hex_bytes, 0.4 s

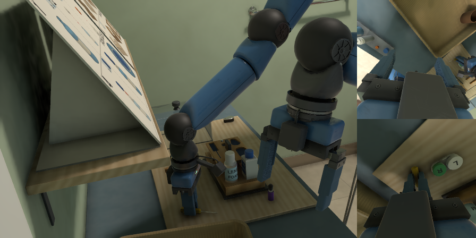R -39 587 751, 0 100 0, 28 0 96, 12. L 140 358 487, -20 98 -6, -69 -9 72, 94. Base. Camera 1412, -5 41 91, 99 12 0

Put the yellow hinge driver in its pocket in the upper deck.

87387F6C97FE7FE8AAFFD800800800800800800000800800800
